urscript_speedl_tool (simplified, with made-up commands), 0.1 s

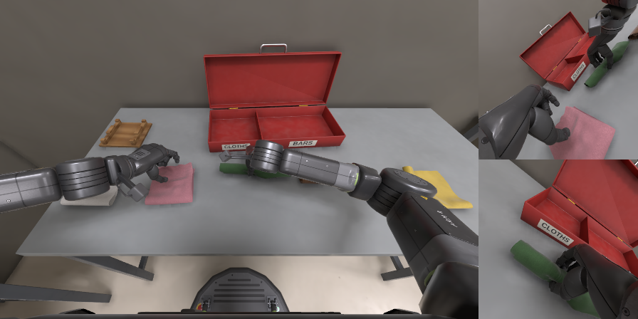R 38 522 390, -6 100 1, -1 -1 100, 23, tips 15 28 124, 21 67 126, 4 65 125, -13 64 122, -28 62 109. L -209 438 324, 13 96 26, -42 30 -86, 32, tips 15 -14 125, 15 -80 126, 6 -44 75, -10 -40 66, -21 -39 60. Base. Head 0 49. Camera 1397, 0 77 64, 100 0 0

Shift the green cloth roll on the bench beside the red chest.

right: speedl(in_tool([0.000, 0.000, 0.000, 0.00, 0.00, 0.00]), a=5)
right: rq_move(231)
right: set_thumb([0.000, 0.000, 0.000])
right: set_index([0.000, 0.000, 0.000])
right: set_middle([0.000, 0.000, 0.000])
right: set_ring([0.000, 0.000, 0.000])
right: set_little([0.000, 0.000, 0.000])
left: speedl(in_tool([-0.024, 0.048, -0.028, -0.20, -0.10, -0.43]), a=5)
left: rq_move(164)
left: set_thumb([0.000, 0.000, 0.000])
left: set_index([0.000, 0.000, 0.000])
left: set_middle([0.000, 0.000, 0.000])
left: set_ring([0.000, 0.000, 0.000])
left: set_little([0.000, 0.000, 0.000])
set_base([0.000, 0.000, 0.00])
set_head([0.00, 0.00])
